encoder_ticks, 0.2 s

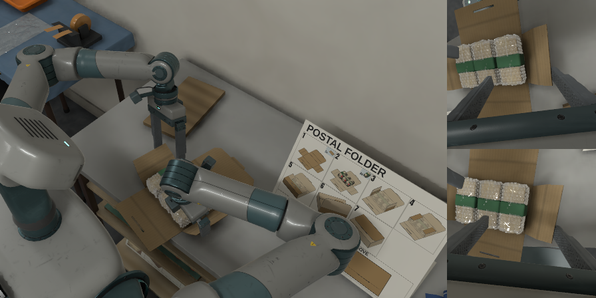R joints 74 11 -87 132 -121 95 -56, 406 77 77, 23 23 -95, -8 -96 -26, 128. L joints 71 56 -74 112 99 -91 -132, 494 267 76, -23 -23 -95, 9 96 -25, 114. Torso joints 630. Base. Camera -34 -534 1167, 45 49 -75, 73 -69 -1
2888,2171,1059,3552,677,3129,1408,128,2856,2686,1204,3318,3169,1018,543,114,630,0,0,2048

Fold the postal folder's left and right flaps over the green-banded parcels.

2903,2116,1072,3501,695,3133,1410,128,2870,2646,1208,3340,3172,1013,607,114,630,0,0,2048
